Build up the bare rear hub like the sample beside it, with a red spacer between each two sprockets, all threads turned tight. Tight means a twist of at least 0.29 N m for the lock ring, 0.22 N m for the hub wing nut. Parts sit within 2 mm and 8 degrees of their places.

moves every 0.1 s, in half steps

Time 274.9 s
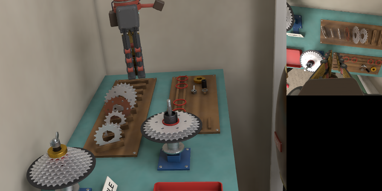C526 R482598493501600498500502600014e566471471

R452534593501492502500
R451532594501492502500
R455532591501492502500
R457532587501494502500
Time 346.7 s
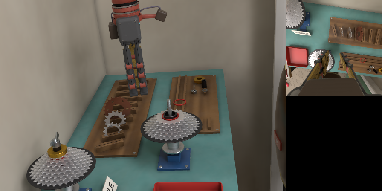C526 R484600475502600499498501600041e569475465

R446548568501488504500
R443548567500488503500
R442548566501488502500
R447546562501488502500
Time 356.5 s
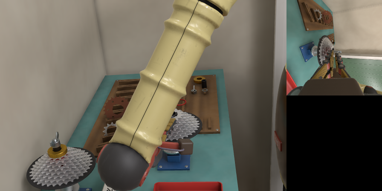C526 R498609440528526592510403524005e543518416

R494438485490516520500
R500422503488520524500
R505418526486524525500
R508430544486524525500
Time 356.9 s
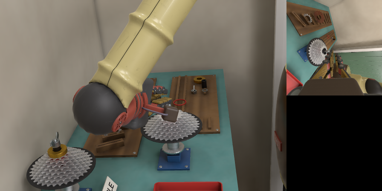C526 R497593443536540584531410530005e547505423

R509464563488524527500
R512498576489524526500
R514520579489524526500
R515530576488522527500
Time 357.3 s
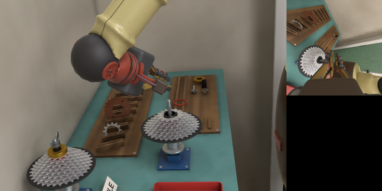C526 R499593456540553574551419530005e552495436

R515532574488522527500
R516532575488522527500
R515534576486522528500
R513534575486522528540
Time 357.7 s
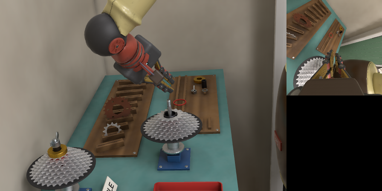C526 R502601473540568561571435526005e557491448

R515532574488522527540
R516534575488522527540
R516534575488522527540
R516534575488520527540
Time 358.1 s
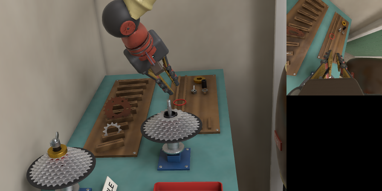C526 R505610492534582546588455517018e563488458

R516532575486520528540
R518534574486522528500
R518534574488522527500
R516534575489522528500
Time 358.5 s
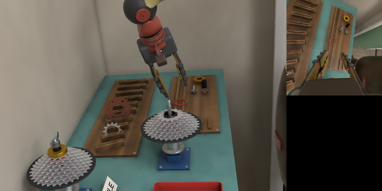C526 R508619508522592531597475505053e570487467

R516534575489522528500
R517536572488522527500
R516540565489520526500e509506538
R515542554491518524500e505510536
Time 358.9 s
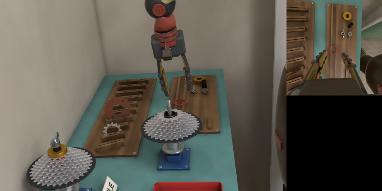C526 R512628523508598520599494490054e574488476

R511540534495514516500
R506532515497508510500
R502516503
hold
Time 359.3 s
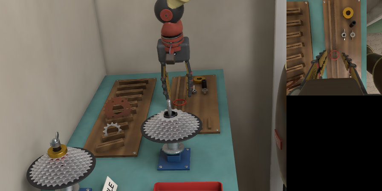C526 R512634527503599517599500484054e574490480

hold
hold
R502498499
R500500497
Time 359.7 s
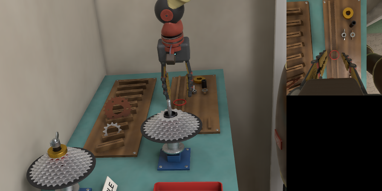C526 R513634527503598517599500484054e574490480

R499500496
hold
hold
hold
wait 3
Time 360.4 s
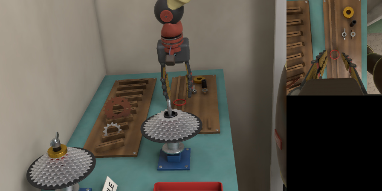C526 R512634527503598517599500485054e574490480

R503506498
R505518496
R505522496
R503518498
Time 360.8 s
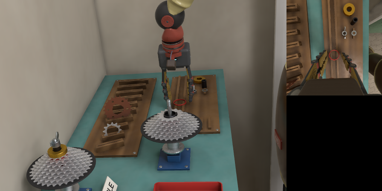C526 R513638526503598517599500484054e573492481

R502510499
hold
hold
R503496498500500500482
hold
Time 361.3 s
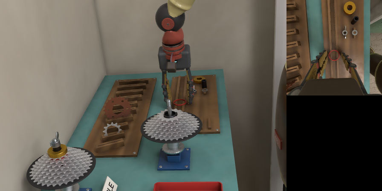C526 R513639526503598517599500484054e572493481

hold
hold
hold
hold
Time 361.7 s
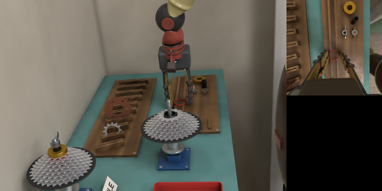C526 R513639526503598517599500484046e572493481

hold
hold
hold
R503496500500500500493
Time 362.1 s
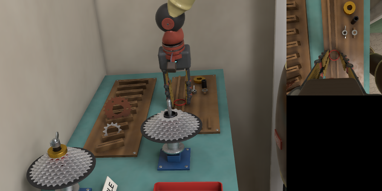C526 R513639526503598517599500484040e572493481

R503494500500498500504
R502480499
R500464497500494500500
R499450488497482500500
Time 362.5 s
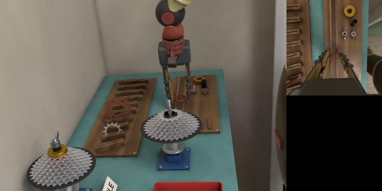C526 R513634526502598517599500489040e574491480

R498444477496472498500
R496448461495468496500
R493456448495466496500
R492464439495464496500
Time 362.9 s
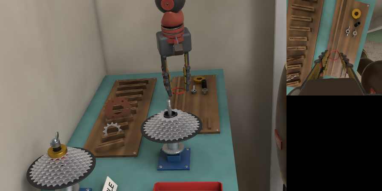C526 R511624517500599515599498514040e579483475

R492464439495464496500
R492464439494464495500
R492466439494464495500
R491466437495464496500
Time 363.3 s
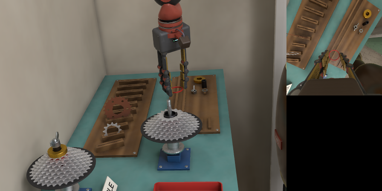C526 R509617503500599512591495540040e582478470

R492466439493464498500
R492464439493464498500
R492466439494464495500
R492466439494464495500
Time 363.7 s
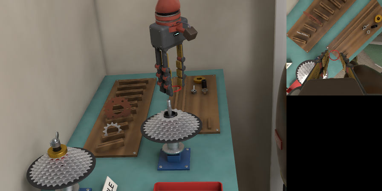C526 R507610490500600509577495564040e586474466

R491466437492464496500
R491464437493464498500
R492466439495464496500
R493466440495462496500
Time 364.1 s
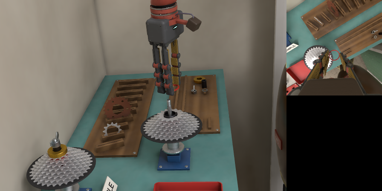C526 R505603478500600506559496581040e588471462

R492466439492464496500
R490466440492464496500
R490468440495464496500
R492482439495464496500
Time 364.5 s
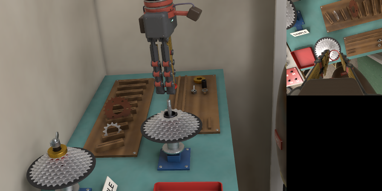C526 R503596462502600502531497595040e588469460

R493500443493466498500
R494526462496476498500
R497544482497486500500
R502548496497492500500
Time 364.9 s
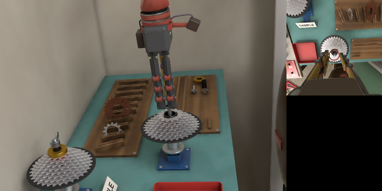C526 R501603455504600500515499599040e583471458

R504538502
R504520502
hold
hold
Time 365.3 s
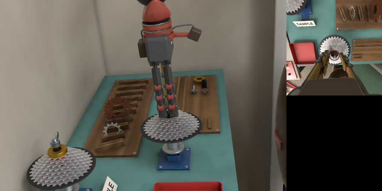C526 R501607455503600500515500599040e581472458

hold
hold
hold
R501496504
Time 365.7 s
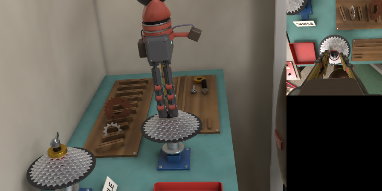C526 R501607455504600500515500599040e581473458

hold
hold
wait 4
R502500503500502500500
R502504503
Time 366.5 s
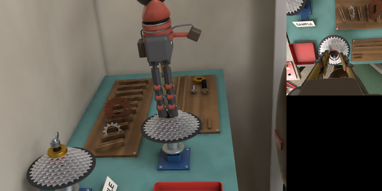C526 R501607456504600500516499599040e581473458

R501506502
R501504502
R504502502
R507500502500500503500
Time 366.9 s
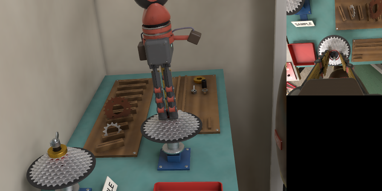C526 R501609455504600500516499599040e580473458

R507498502501500504500
R506500501501500504500
hold
R504500502
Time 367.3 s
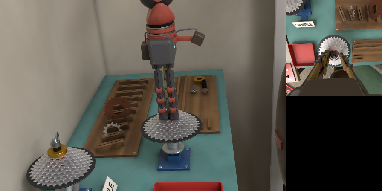C526 R502609455501600500516499599040e582473458

hold
hold
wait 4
R504498502500500500510
hold
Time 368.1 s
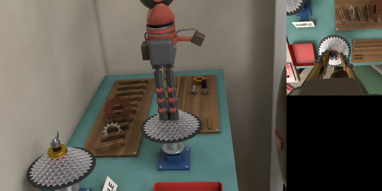C526 R502609455500600500516500599040e582473458

hold
hold
hold
hold
R501488502
